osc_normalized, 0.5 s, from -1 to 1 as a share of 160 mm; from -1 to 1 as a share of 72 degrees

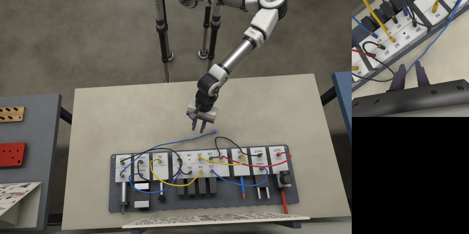R 800 -4 129, 44 -17 -88, -39 -92 -2, 24. Base. Camera 1089 -66 1110, -33 -3 -94, 5 100 -4

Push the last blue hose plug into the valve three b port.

[-0.212, 0.212, -0.105, 0.216, 0.298, -0.305, 0.50, 0.000, 0.000, 0.000]
